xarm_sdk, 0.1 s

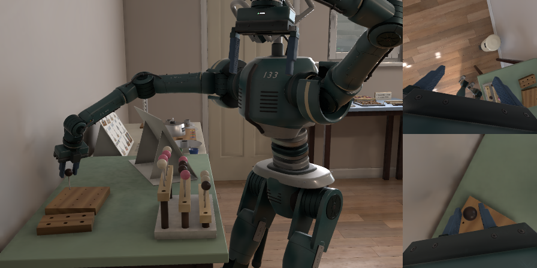R 546 -552 93, 3 -41 -91, -100 -8 0, 40. L 451 352 508, 20 8 -98, 42 -91 1, 110. Base. Camera 1102 1010 567, -59 -78 -21, -80 60 -2
right.set_servo_cartesian([545.7, -552.1, 92.6, -179.9, -24.1, -85.3])
right.set_gripper_position(307)
left.set_servo_cartesian([451.4, 351.8, 507.9, 179.5, -12.3, 25.1])
left.set_gripper_position(850)
base.move(0.0, 0.0, 0.0)

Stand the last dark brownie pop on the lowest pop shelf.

right.set_servo_cartesian([545.8, -552.1, 92.5, -179.9, -24.0, -85.3])
right.set_gripper_position(207)
left.set_servo_cartesian([451.3, 351.7, 507.9, 179.5, -12.3, 25.1])
base.move(-0.2, 0.0, 0.0)
